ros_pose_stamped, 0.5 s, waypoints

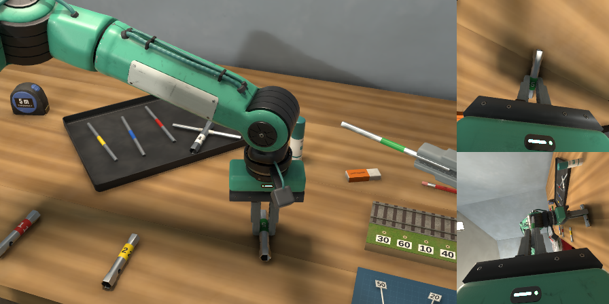R 779 -54 231, -27 96 0, 0 0 -100, 7. L 676 130 19, 0 0 -100, -82 57 0, 14. Camera 296 -341 624, 44 67 -60, 83 -55 0
right_pose: {position: {x: 0.7795, y: -0.0537, z: 0.2306}, orientation: {x: -0.702, y: -0.093, z: 0.096, w: 0.700}}
right_gripper: {position: 0.0071}
left_pose: {position: {x: 0.6758, y: 0.1296, z: 0.0189}, orientation: {x: -0.463, y: 0.886, z: 0.002, w: 0.001}}
left_gripper: {position: 0.0137}

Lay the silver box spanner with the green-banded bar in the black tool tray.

right_pose: {position: {x: 0.7737, y: -0.0333, z: 0.2313}, orientation: {x: -0.701, y: -0.094, z: 0.095, w: 0.700}}
right_gripper: {position: 0.0001}
left_pose: {position: {x: 0.7032, y: 0.1910, z: 0.1535}, orientation: {x: -0.262, y: 0.965, z: 0.003, w: -0.001}}
left_gripper: {position: 0.0000}
